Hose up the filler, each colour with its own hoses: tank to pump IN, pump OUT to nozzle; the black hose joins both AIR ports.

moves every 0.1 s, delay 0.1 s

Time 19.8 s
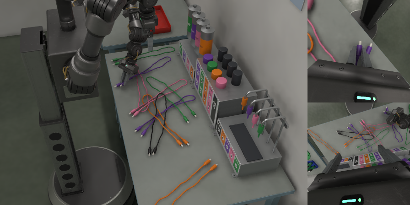C545 R490731577500600500478500598110e459648516 L454844639470587461422501563015e461754716

L528471521499471501500
L532478523499468501500e465483527
L533481524499467501500e466486523
L532485523498468500500e467490520
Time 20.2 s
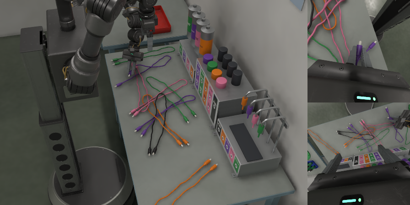C545 R490731577500600500478500598110e459648516 L467832648489586450402500522015e445744729

L532488523498467500500e468497517
L531492524499467500500e471501514
L532493524499467499500e475501511
L532496524499467499500e481499508
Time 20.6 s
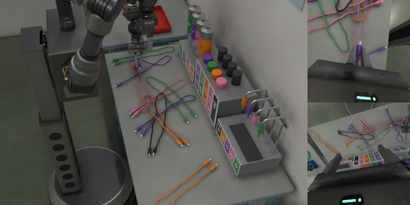C545 R490731577500600500478500598110e459648516 L478828656509585448402500482015e436743734

L532497523499468499500e485501506
L533499523499468499500
L532500524499467499500
L532500524499467499500
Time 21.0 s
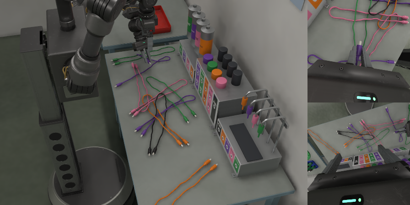C545 R490731577500600500478500598110e459648516 L493827667534584458423500436015e429744737

L532500524500468499500
L532501523500468499500
L532501523500467499500e516500494
L532502523500467499500
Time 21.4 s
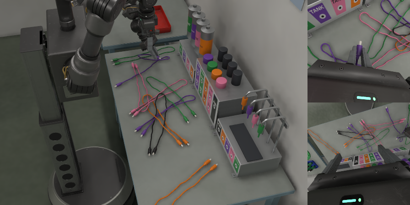C545 R490731577500600500478500598110e459648516 L505828677550583477459499409015e432745736

L532502524500468499500
L532504524500468499500
L534507524500468499500
L537514521500472499500
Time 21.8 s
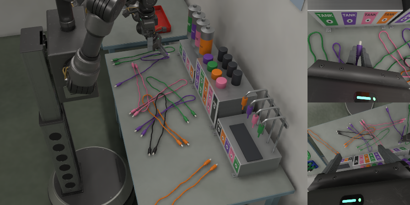C545 R490731577500600500478500598110e459648516 L519830686556583501503499400015e442746730

L537521518501479499500
L531527513501488500500
L523527508e517514485
L513523504
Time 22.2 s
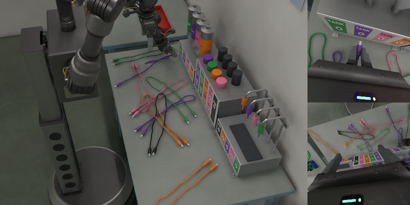C545 R491731577500600500478500598110e459648516 L531838692555582513523500403015e451751724

L507515502
hold
hold
hold
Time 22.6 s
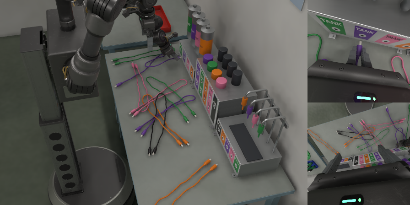C545 R490731577500600500478500598110e459648516 L534843693556582513522500403015e454754721

L504500499
L509500500
L511500500
L509500502
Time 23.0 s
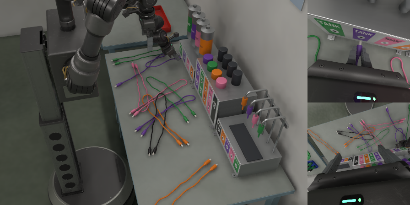C545 R490731577500600500478500598110e459648516 L536843693555582512522500403015e455754720

L508500501
L508500502
L509500502
L510499502
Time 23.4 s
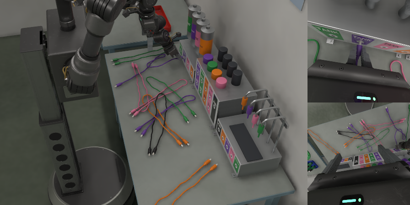C545 R490731577500600500478500597110e459648516 L539843693555583512522500403015e457754719

L510499501
hold
hold
hold
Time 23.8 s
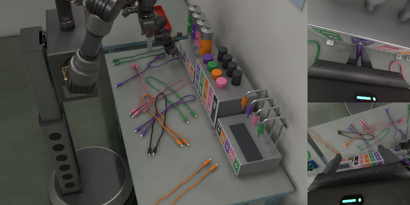C545 R490731577500600500478500597110e459648516 L540843693554583513522500403015e458754718

hold
L510499501500500497500
L513500502501500496500
L516499503501500496500
L518499503500500496500
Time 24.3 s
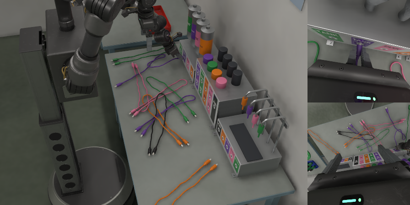C545 R489731577500600500478500597110e459648516 L540843694556582513522500402015e458755718

L518499503500499496500
L517499502500499495500
L513499502500499497500
L507499500500500499500
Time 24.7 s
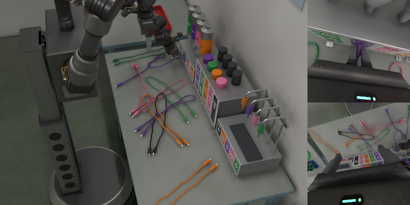C545 R489731577500600500478500597110e459648516 L541843694556581513522500403015e458755717

L503499500500500500500
L500499499500500500500
L499499499
hold
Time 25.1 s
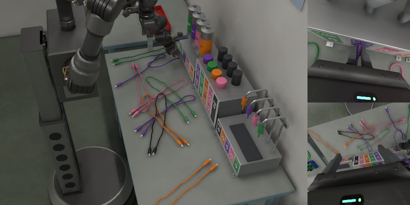C545 R490731577500600500478500598110e459648516 L541843694556582513523500403015e458755718

hold
L499500499499500500515
hold
L499500499
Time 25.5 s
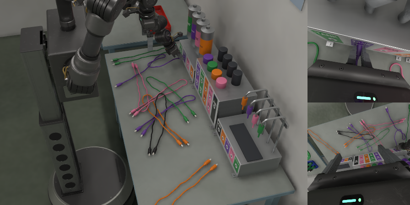C545 R490731577500600500478500598110e459648516 L541843694555582513523500403026e458755718

L500499499
L499498500
L496493499
L491486495500501500500
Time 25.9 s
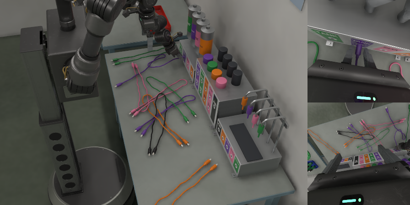C545 R490731577500600500478500598110e459648516 L540843694555582512523499403030e458755718

L488476481500507500500
L488470465500513500504e499480505
L493472448500520500500e506482499
L498477437500525500500e513486491
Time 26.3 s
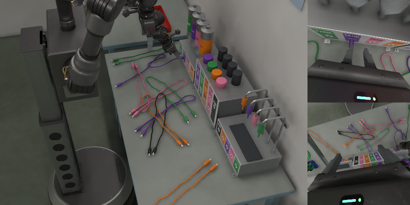C545 R490731577500600500478500598110e459648516 L536832681557582503507499400031e457748720

L503483431500528500500e518492485
L506488430500528500500e522494481
L508493429500529500500e525498476
L508496429499529500500e526500472
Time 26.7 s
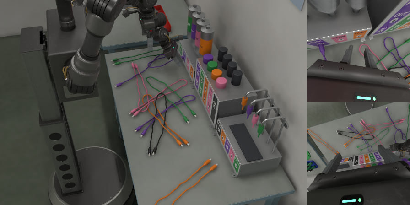C545 R490731577500600500478500598110e459648516 L537827657555582484473500404034e463746715

L509499429499529500500e527501468
L509501429500529500500
L509505429500529499500
L508508430500529499500
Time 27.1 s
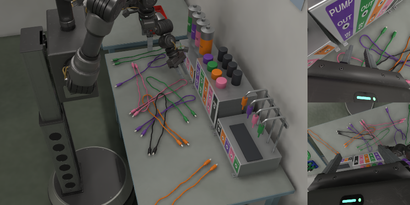C545 R490731577500600500478500598110e459648516 L541827628544582464437500422034e474746702

L507513432499528500500
L506517435499526500500
L507523447500519500500
L508526460500511499500
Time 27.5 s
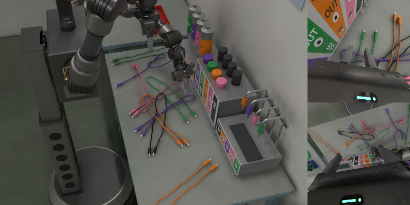C545 R490731577500600500478500598110e459648516 L544834599527582449412499453034e486751676

L507523476
L505517487500501500500
L503508495
hold
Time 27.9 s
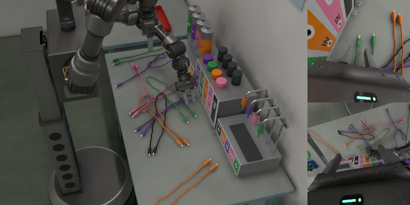C545 R490731577500600500478500598110e459648516 L546841592525582448410500457034e487756667

hold
hold
L501503498500500500497
L502506496500499499500
L504512492
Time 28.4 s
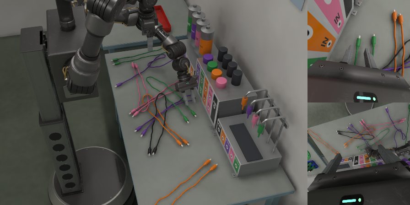C545 R490731577500600500478500598110e459648516 L547842592525582448410500457031e487757666

L506516490
L506518488500499500500
L506517488
L506515490
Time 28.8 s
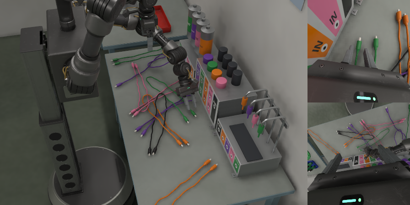C545 R490731577500600500478500598110e459648516 L548847588526581448410500456031e487762660

L504513492
L503508495
L501505497
hold
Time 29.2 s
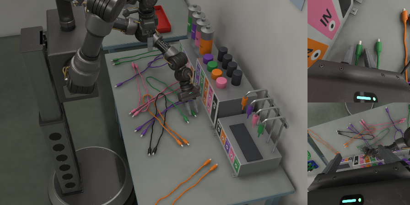C545 R490731577500600500478500598110e459648516 L550853585526581448411500455031e487766653

L500501499
L500501499501500500469
hold
L501501500500500500500
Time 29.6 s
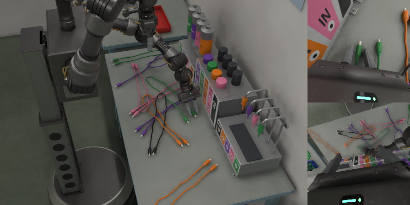C545 R490731577500600500478500598110e459648516 L550853584526582448411500455028e487766652

hold
hold
hold
L500501500
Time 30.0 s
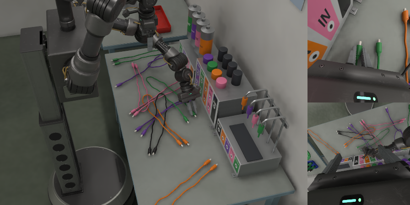C545 R490731577500600500478500598110e459648516 L551853584526582448411500455015e487766652

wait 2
L500492500
L499481500
L497463501500498500500
L491449502500495501500
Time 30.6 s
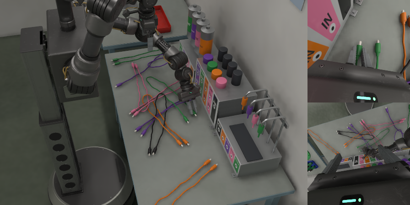C545 R490731577500600500478500598110e459648516 L551850584526582448411500455015e487764653

L484439504500491501500
L477435506500488500500e501456536
L474434508500487500500e499453532
L473434511500486501500e497454527
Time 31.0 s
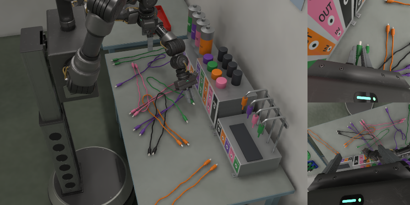C545 R490731577500600500478500598110e459648516 L545828586532582452416500445015e489749667

L474436517500485501500
L476437525500485501500
L478441535500486501500
L481446543501486501500
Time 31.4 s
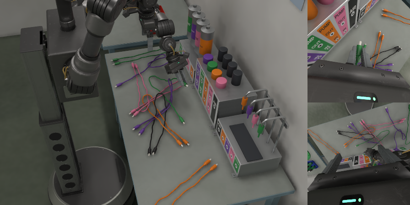C545 R490731577500600500478500598110e459648516 L535802592541582459429500430015e486731678

L483451551501486500500
L485457556501486500500e473463538
L485464560500486501500e469469540
L485471564500486501500e466477541
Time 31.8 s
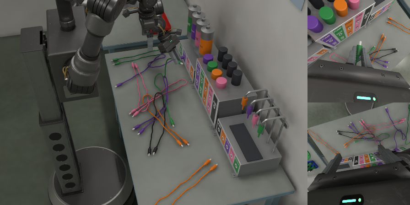C545 R490731577500600500478500598110e459648516 L528782611548581468443501418015e478716692

L485481567500485501500e463486544
L484491570500485501500e461494543
L484503570500485501500e461503542
L485511570501486501500
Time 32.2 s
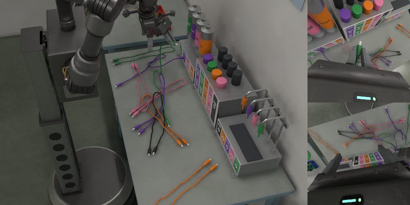C545 R490731577500600500478500598110e459648516 L521773641554581479463500407015e459710714

L486521567501486501500
L487528565500487501500
L491535562500486500500
L494540559501486500500e469528524
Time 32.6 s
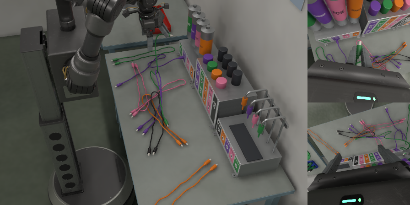C545 R490731577500600500478500598110e459648516 L516782668556582489481500402015e444720728

L498545556501486500500e475530518
L502549551500486500500e480531514
L506554546500487500500e487532510
L509556542501487500500e494531505
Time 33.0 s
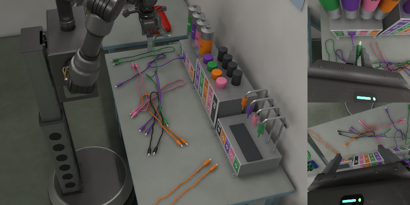C545 R490731577500600500478500598110e459648516 L515798687557582499498500400015e437729733

L511559541501487500500e498532502
L514558538500488499500e501532498
L519555531500491499500e508529495
L523549523500493499500
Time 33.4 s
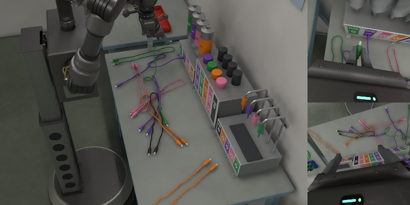C545 R490731577500600500478500598110e459648516 L520824705556582510518500402015e436744734

L524541513
L521532506
L515522501
L509513499
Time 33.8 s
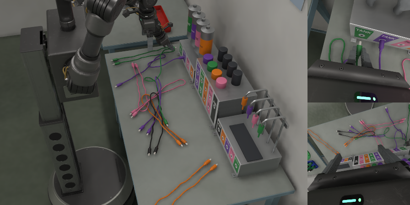C545 R490731577500600500478500598110e459648516 L529840711555582513522501403015e442752729

L504505499
hold
L501500499
hold
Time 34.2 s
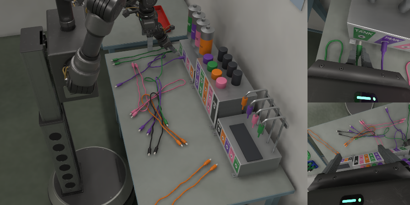C545 R490731577500600500478500598110e459648516 L530842711556582513522500402015e443753729

hold
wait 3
L502500500
L505500501
L507500501
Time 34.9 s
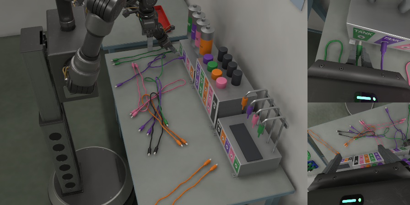C545 R490731577500600500478500598110e459648516 L531842711556582513522500402015e444754728

L508500501
L509500502
L509500502
L509499502
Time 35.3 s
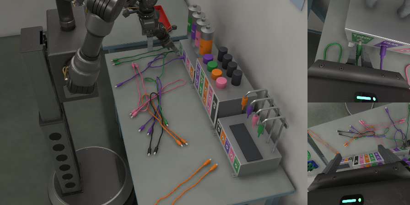C545 R490731577500600500478500598110e459648516 L534843712556582513522500402015e446754727

L510499501
L510499501
hold
hold
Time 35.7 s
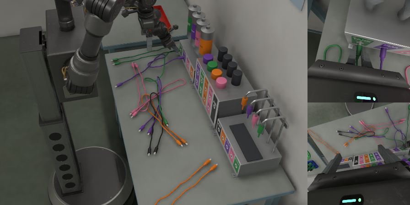C545 R489731577500600500478500597110e459648516 L535843712555583513522500403015e448754726

L507499500
hold
L509500500
L512500501501501497500
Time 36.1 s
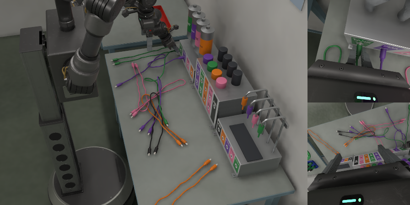C545 R490731577500600500478500597110e459648516 L535843712555583513522501403015e448754726

L515500502501500496500
L518500502
L519499503500500496500
L519500502500500495500
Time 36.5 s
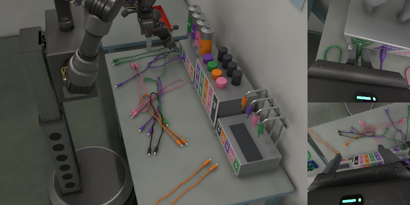C545 R489730577500600500478500597110e459648516 L536843712555582514522501403015e448755725

L517500502
L512499502500500497500
L508499501500500499500
L503499500500500500500
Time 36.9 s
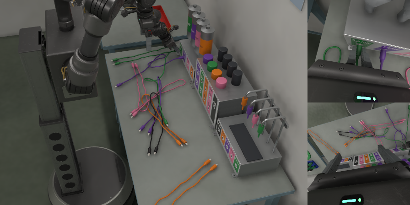C545 R489731577500600500478500597110e459648516 L536843712556582513522501402015e448755725

L501500500500500500500
hold
L502500500
L501500500
